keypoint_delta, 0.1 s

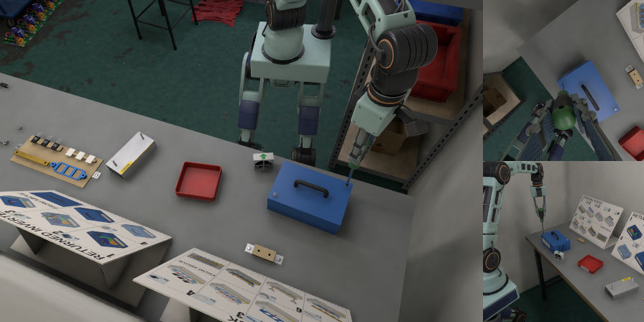R 238 631 417, 1 100 0, -67 0 -74, 30. Base. Camera 875, -5 84 53, 100 5 0

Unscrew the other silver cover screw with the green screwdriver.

R499502498471500483529500518 B500500500
